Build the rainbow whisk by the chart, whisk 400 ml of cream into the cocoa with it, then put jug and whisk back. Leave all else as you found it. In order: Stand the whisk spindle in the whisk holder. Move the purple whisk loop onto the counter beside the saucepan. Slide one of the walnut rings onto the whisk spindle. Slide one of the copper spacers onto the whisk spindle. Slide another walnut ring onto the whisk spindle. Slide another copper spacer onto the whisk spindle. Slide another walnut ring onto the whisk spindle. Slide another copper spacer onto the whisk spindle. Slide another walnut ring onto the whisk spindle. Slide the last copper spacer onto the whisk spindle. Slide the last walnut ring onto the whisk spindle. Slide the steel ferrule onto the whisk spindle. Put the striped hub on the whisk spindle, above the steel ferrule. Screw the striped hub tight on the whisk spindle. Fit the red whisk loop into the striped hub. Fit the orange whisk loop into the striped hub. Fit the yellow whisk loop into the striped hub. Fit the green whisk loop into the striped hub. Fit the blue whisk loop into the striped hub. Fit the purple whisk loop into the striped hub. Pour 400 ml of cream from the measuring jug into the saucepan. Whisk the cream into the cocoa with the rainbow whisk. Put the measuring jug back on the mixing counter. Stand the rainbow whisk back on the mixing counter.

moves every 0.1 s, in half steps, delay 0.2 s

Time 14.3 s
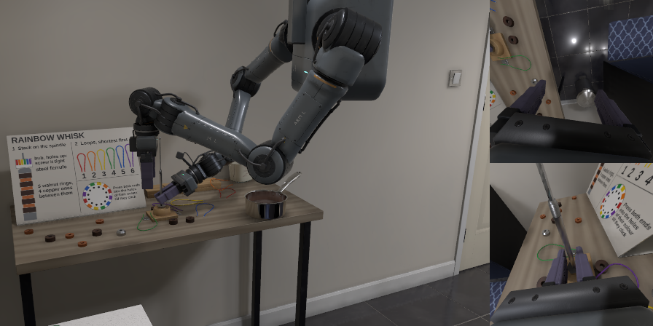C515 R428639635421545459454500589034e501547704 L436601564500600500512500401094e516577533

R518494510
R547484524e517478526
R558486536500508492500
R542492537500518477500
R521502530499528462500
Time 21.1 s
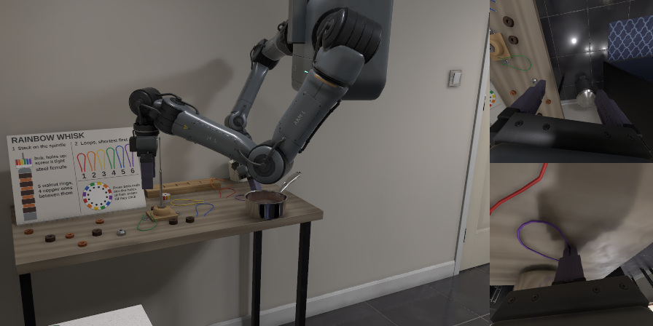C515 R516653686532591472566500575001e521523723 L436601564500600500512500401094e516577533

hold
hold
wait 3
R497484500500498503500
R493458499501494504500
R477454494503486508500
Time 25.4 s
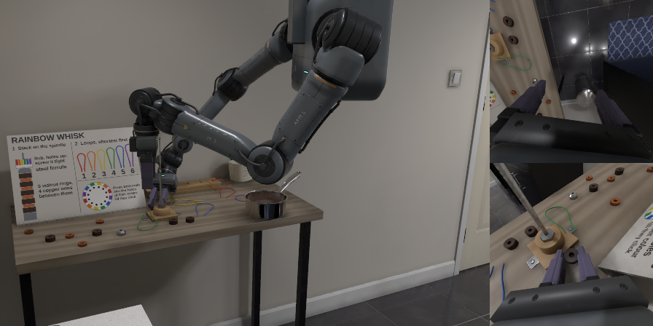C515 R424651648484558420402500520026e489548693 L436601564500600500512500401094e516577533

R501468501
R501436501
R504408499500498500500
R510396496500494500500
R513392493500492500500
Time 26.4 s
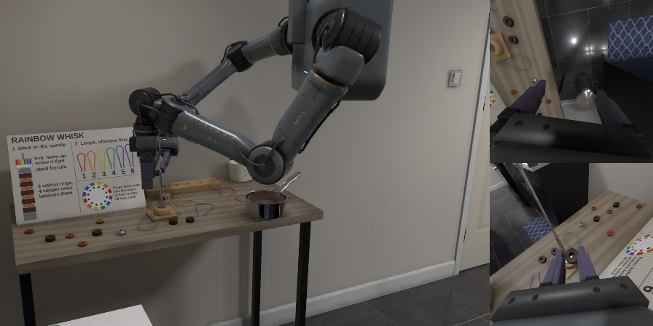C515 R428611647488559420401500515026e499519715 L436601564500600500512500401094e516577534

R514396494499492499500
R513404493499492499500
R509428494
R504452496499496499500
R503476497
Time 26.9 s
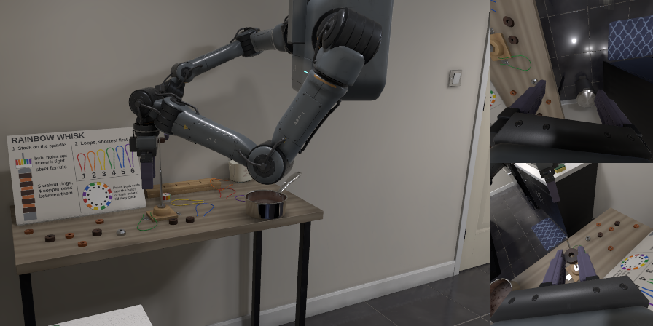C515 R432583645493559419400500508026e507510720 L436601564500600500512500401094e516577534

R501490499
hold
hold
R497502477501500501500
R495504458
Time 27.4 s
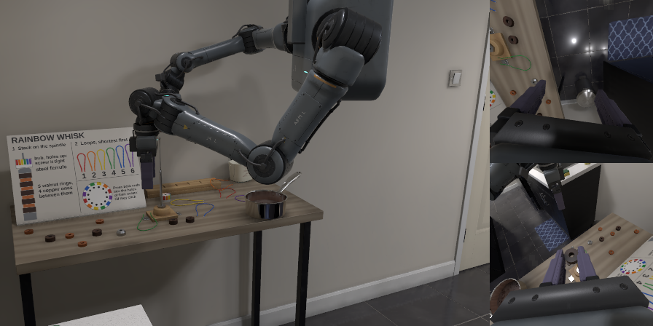C515 R432578645495559419400501507026e507509720 L436601564500600500512500401094e516577534

R496508462
R497514477
R499522490
R500532497
R500544500
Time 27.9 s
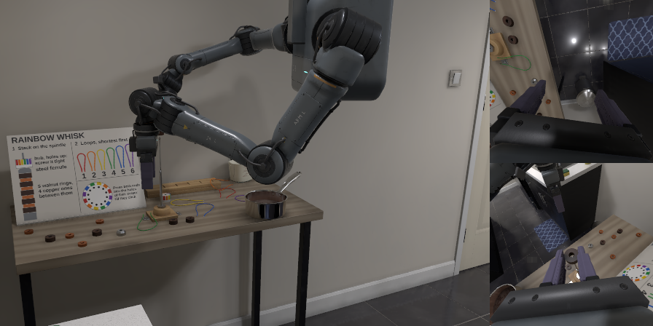C515 R431581637495559419400500507026e504511718 L436601564500600500512500401094e516577533

R500558500
R500580500
R500596500
R500590500
R500574500
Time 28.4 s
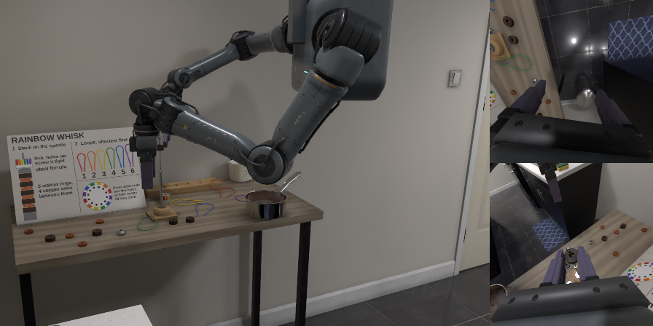C515 R431598637495559419400500507026e499518715 L436601564500600500512500401094e516577533

R501564501e483524483
R501562501e482522482
R499572501
R500586500
R500590500
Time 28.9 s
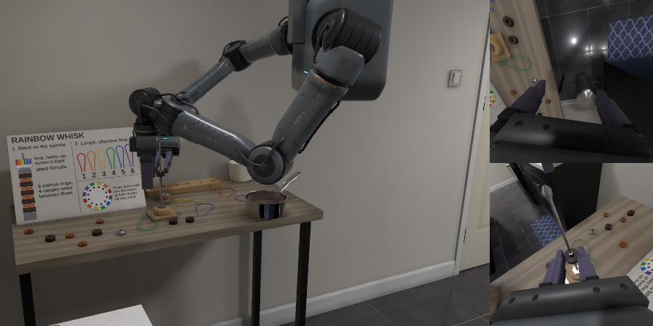C515 R431618637495559419400500507026e493526709 L436601564500600500512500401094e516577533

R499584499
R500562500
R500540500501500501517
R499520501
hold
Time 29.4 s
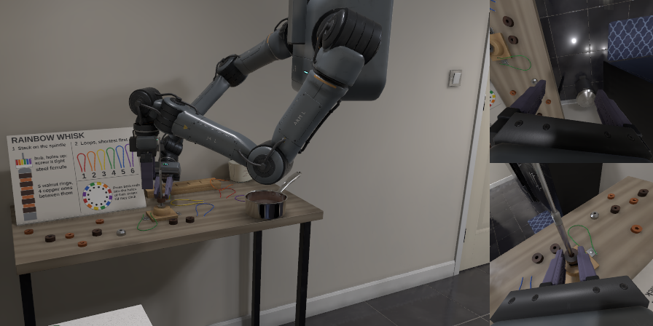C515 R432639637495559419400500507026e489538700 L436601564500600500512500401094e516577533

hold
hold
hold
hold
hold
R503494534
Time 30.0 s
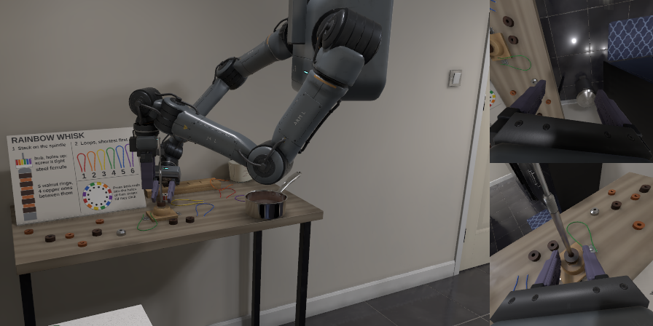C515 R431641637494559420400500507043e489539699 L436601564500600500512500401094e516577533

R511482562497500500500
R537460554493498501500
R565438520489494503500
R579428492486492503500
R582424478483492503500
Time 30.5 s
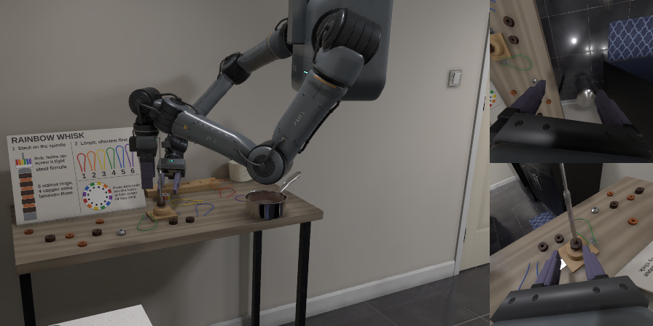C515 R439632647495555417400499505043e496532709 L436601564500600500512500401094e516577534

R582422472480492503500
R585424472480492503500
R585424472483492503500
R584422474483492503500
R581426474482492501500
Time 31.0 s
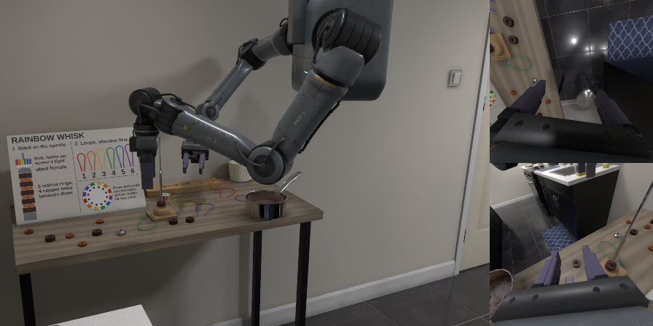C515 R462611640500541409400495498043e513520721 L436601564500600500512500401094e516577534

R575432476483492500500
R557448480487494501500
R538464487490496501500
R518482493
hold
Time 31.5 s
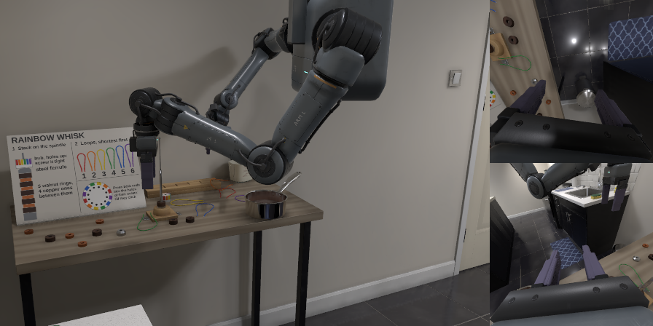C515 R480595634504529405400493494043e524512726 L436601564500600500512500401094e516577534

R500500500
hold
L497500500499502501500
L489498500494512506500
L477494500491524511500
L463490500486536517500e487494493
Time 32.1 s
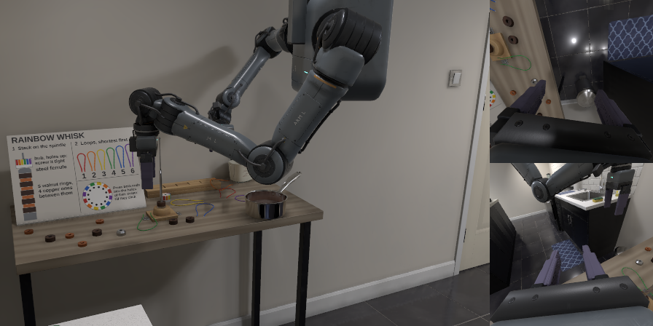C515 R481594634504529404400493493043e524512726 L436601564499600499510499401094e515577533

L452488503480546523500
L442486504474558528500
L438486503469566528500
L441486500466570525500
L445488501463570522500
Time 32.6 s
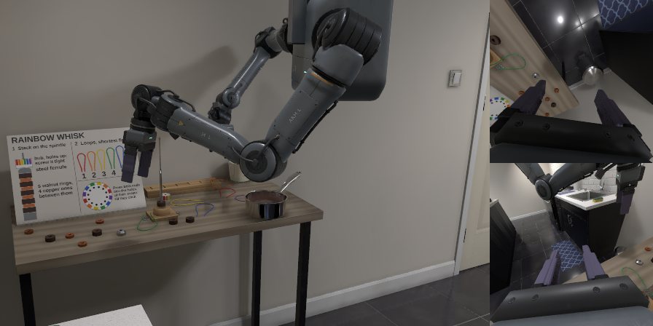C515 R480594634504529404400493493043e524512726 L423598564475596486469478407094e509574526

L449492500459568518500
L452498497458568514500
L456502493458568511500
L462508487455566508500
L465514481452564505500
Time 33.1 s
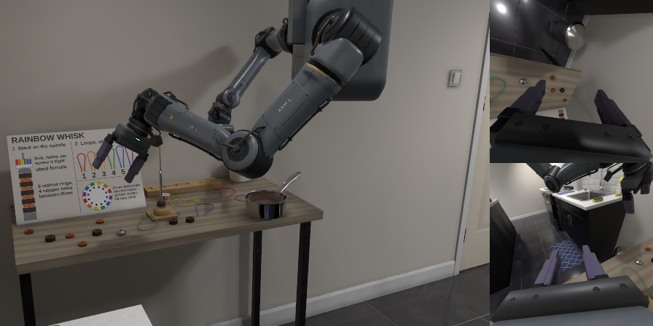C515 R480594634504529404400493493043e524512726 L408596564446581478429442460094e499566512

L468520476449564503500
L473524467449560500500
L478526460452554497500
L483524460459544496500
L489522463466536494500
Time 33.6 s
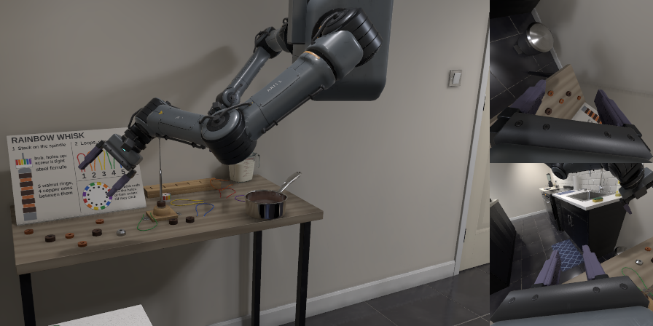C515 R480594634504529404400493493043e524512726 L400602557430569479429439536094e489550497

L492526460466536491500
L493528450462538490500
L493532436458540488500
L496536425455542486500
L499532425460538486500
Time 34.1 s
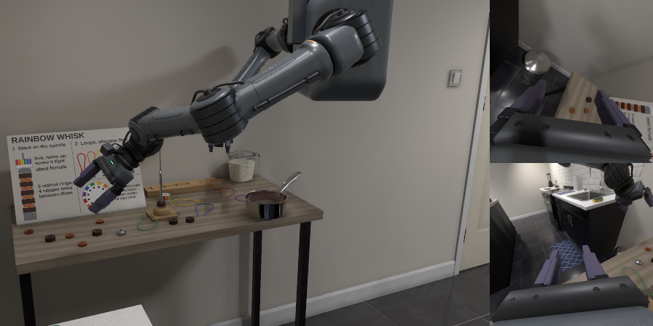C515 R480594634504529404400493493043e524512726 L397609545427566481448465578094e486539489

L500526435466530489500
L500520455475522491500
L500512472484514493500
L500506486
hold
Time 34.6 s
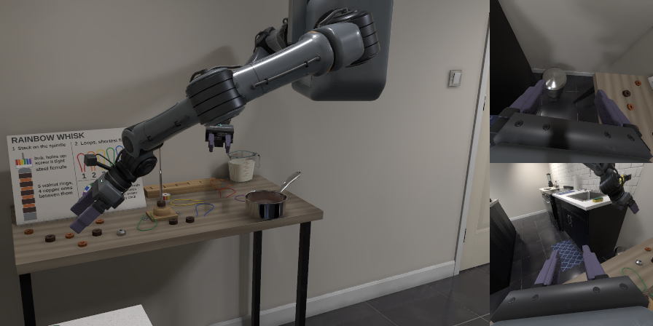C515 R481594634504529404400493493043e524512726 L396616528429568481472498596094e486531483

L501500501500500500500
hold
hold
B501501493
B502502481
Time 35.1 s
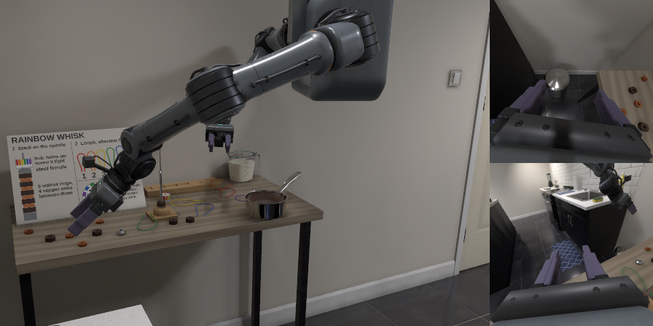C515 R480594634504529404400493493043e524512726 L396617527430568481474500597094e486531483

B504503467
B506503455
L499500501 B507504445
B508505437
B509506431
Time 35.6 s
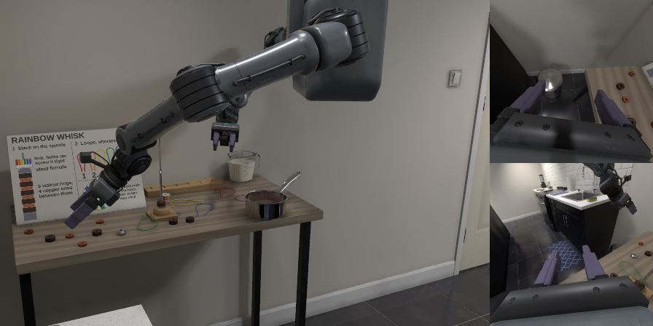C515 R485594641493529404400493505043e542512727 L389617544428568489485500599094e470531492

B509506428
B509506428
B509506430
B508505435
B507504442
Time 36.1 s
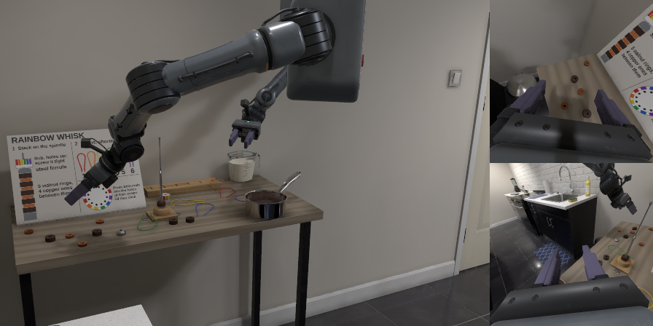C515 R498594655468529410405493531043e577512723 L380617588427568509512500599094e444531517

B506504451
B505503463
B503502476
B501501489
hold
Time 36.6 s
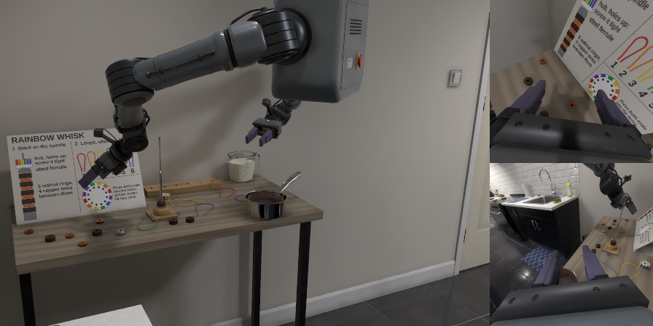C515 R510594663451529417413493549043e598512716 L381617619430568522531500595094e432531535

hold
hold
hold
L501534501
L501570504500500500460
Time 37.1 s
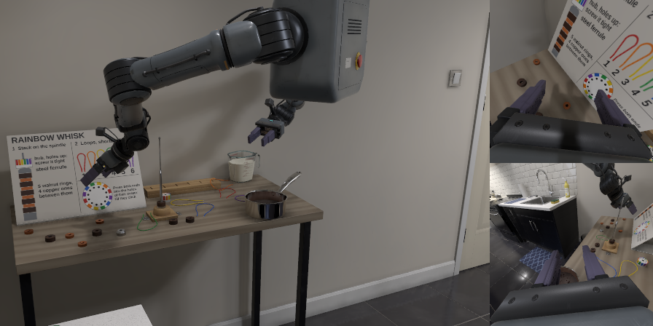C515 R511594663451529418413493550043e598512716 L381617621431568523532500595094e432531535

L504592504500502500460
L504594504500502500460
L503576503500500500460
L503552503500500500467
L501526501
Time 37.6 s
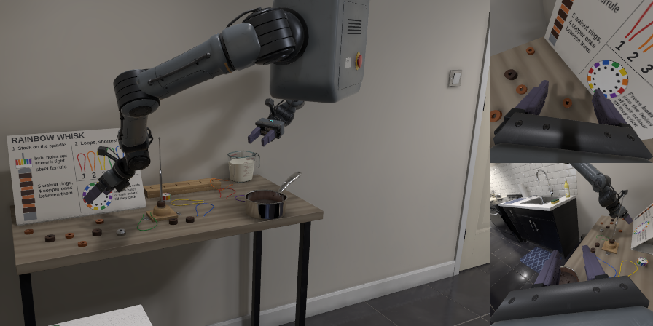C515 R511594663451529418413493550043e598512716 L381637622431568523532500595070e437542544

L500508500
hold
hold
L500526500501500499496
L499548499
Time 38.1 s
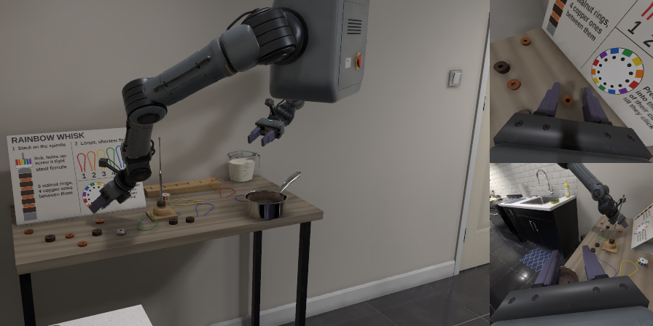C515 R511594663451529418413493550043e598512716 L381642622431568523532500595044e439544546

L501548499
L500534500501500501460
L499518499
hold
hold
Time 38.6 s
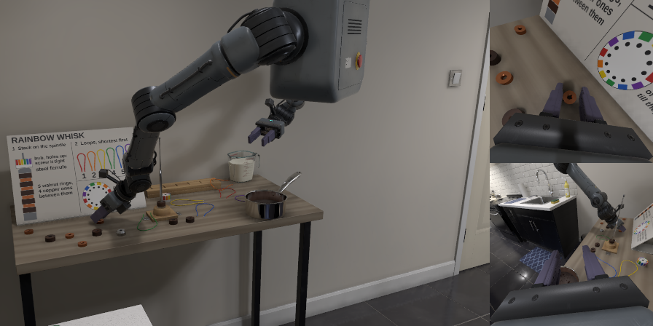C515 R511594663451529418413493550043e598512716 L381652622431568524532499595025e444550550

L503498497
L506468497499502499500
L510432496500506500500
L530410490500514500500
L555406485500524500500e449422421
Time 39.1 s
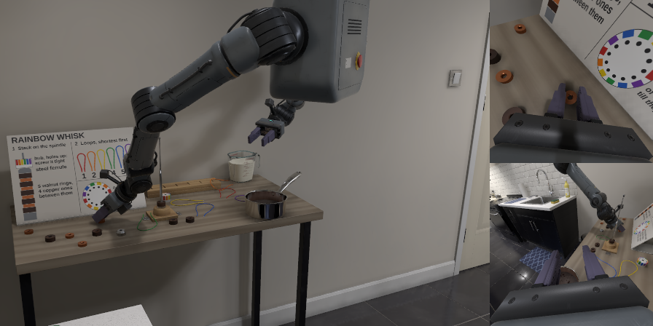C515 R511594663451529418413493550043e598512716 L383647622431568525533499594024e439545545

L571410481500530500500e458418423
L576412481500532500500
L578410488500532500500
L579408498500532500500
L579408509500534500500
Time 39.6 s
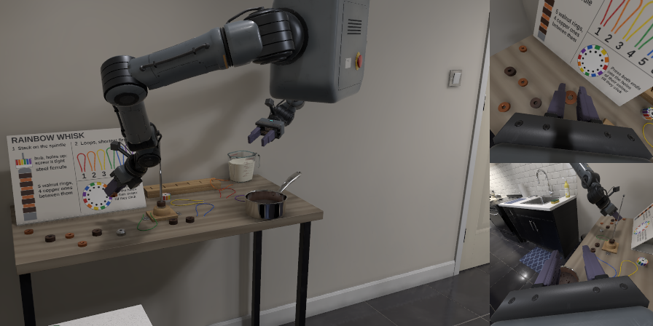C515 R511594663451529418413493550043e598512716 L399622617439568541555500583024e429524524

L576408520500534500500
L575408530500534500500
L573410540500532500500e494446500
L571414543499532499500
L568418543499530499500
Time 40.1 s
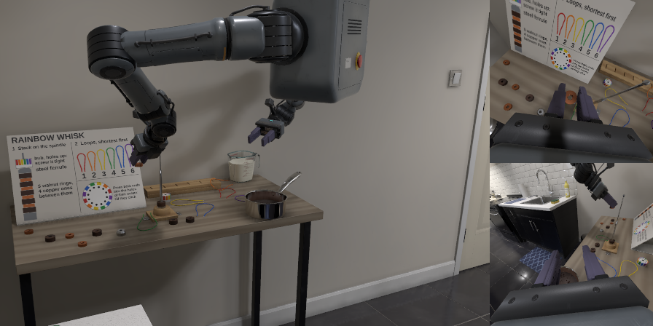C515 R511594663451529418413493550043e598512716 L420597622454568558578500562024e427509517

L552436533500522500500
L534458523500516500500
L517480511
L504494504
hold
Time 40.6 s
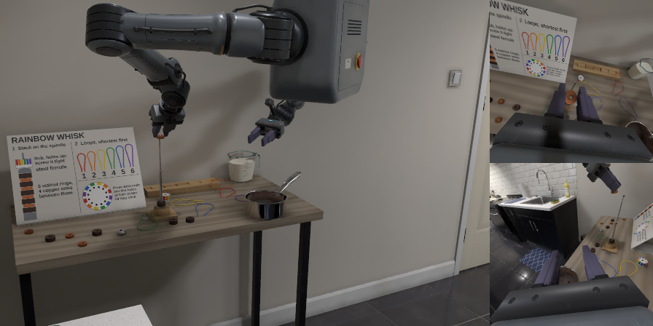C515 R511594663451529418413493550043e598512716 L434580631468568566590500544024e427501520

L500500500
L499500501
L491500520
L484502538
L484504541
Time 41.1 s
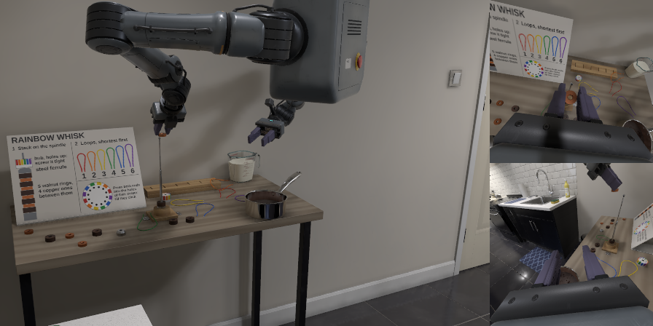C515 R511594663451529418413493550043e598512716 L433580632468568566590500544024e427501522

L489508531
L494516514
L497526503e499506510
L500536500e500518506
L500546500e499528504
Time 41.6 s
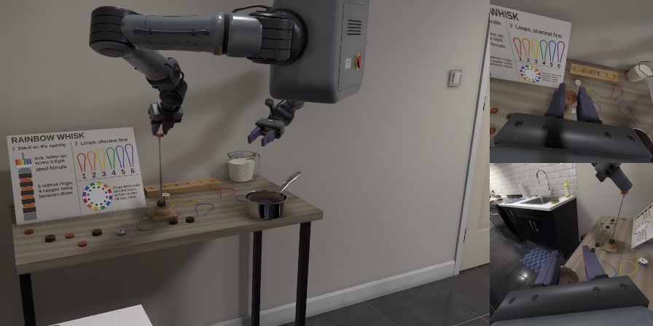C515 R511594663451529418413493550043e598512716 L431584639468568566590500544024e427503528

L501572499e503542511
L500588500
L500590500
L500582500
L500570500
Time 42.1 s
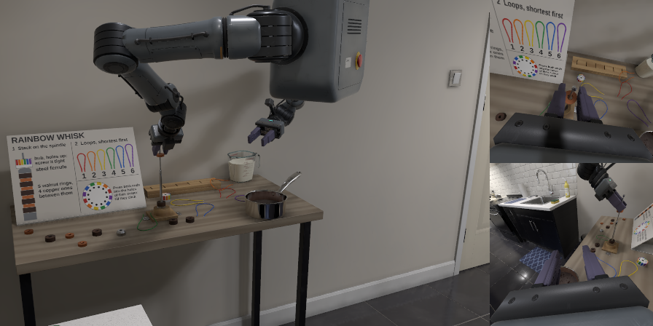C515 R511594663451529418413493550043e598512716 L431603639468568566590500544024e427515532

L501560499
L500568497
L500580500
L501586501e523570511
L500582500
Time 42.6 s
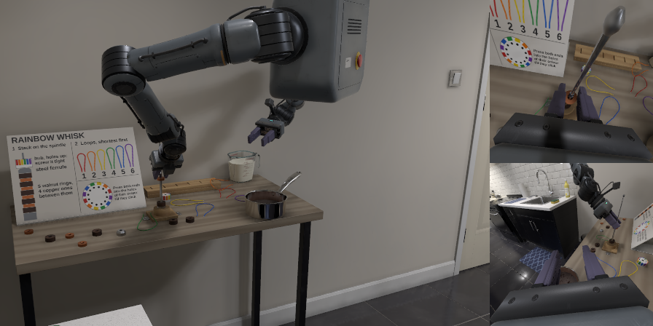C515 R511594663451529418413493550043e598512716 L431624639468568566590500544024e431528536

L501562499
L500538500500500500516
L500518500
hold
hold
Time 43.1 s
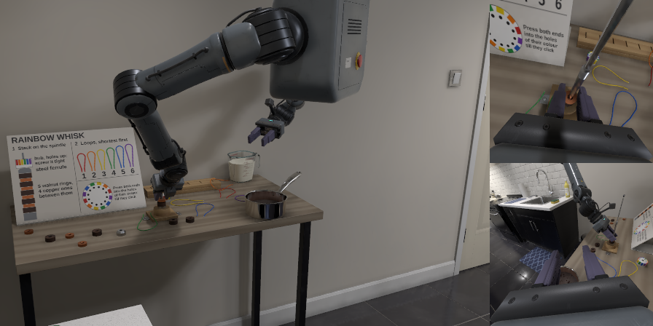C515 R511594663451529418413493550043e598512716 L431638640468568566590500544024e435539538

hold
hold
L501500496
L514494469e499506462
L530486445500504500500e496502436
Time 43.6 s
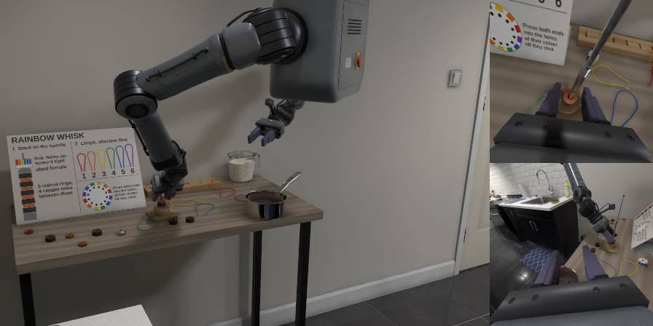C515 R511594663451529418413493550043e598512716 L431638639468568566590500544040e435539538

L537470446497518500500e488480436
L536456465496534499500e486468441
L527470482497542500500e489470460
L523498489500544500507e493478482
L520528489501540499500e504510487
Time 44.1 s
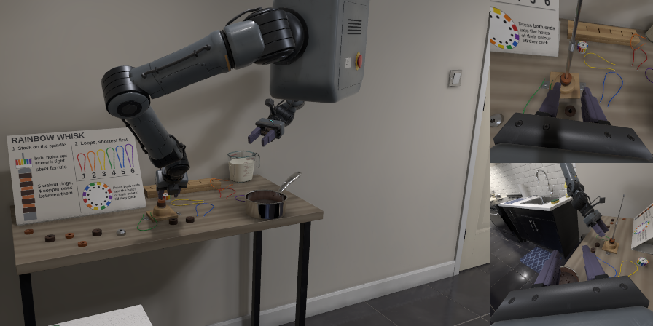C515 R510594663451529418413493550043e598512716 L439631628482570569597501524040e432534523

L514546489503536500500e511526492
L513548487503528500500
L507538490503518500500
L503522494501508499500
hold
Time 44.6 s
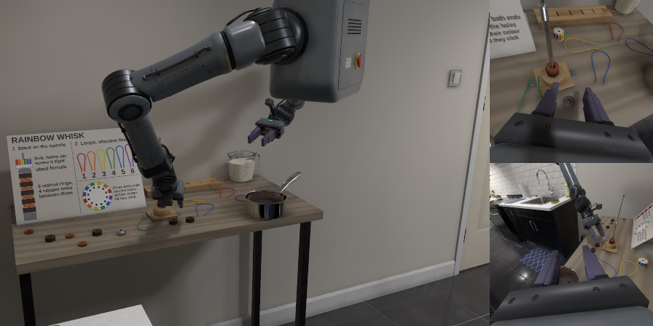C515 R511594663451529418413493550043e598512716 L443641625504568573600500494047e434538522

L500500500500500500500
hold
L500500500
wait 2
L499524501500500500496
L501548501
L504548501
